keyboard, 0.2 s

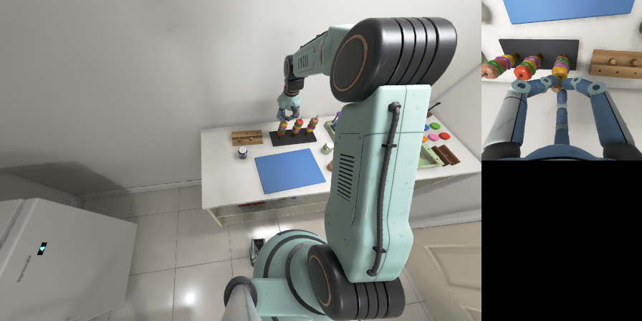R 207 560 546, 8 99 6, -92 5 38, 12, tips 0 -17 146, 7 4 143, -14 9 146. Base. Camera 731, 0 87 49, 100 0 0

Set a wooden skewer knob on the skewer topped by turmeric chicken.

> z4 thumb 0 -5 1 index 3 2 1 middle -5 4 1
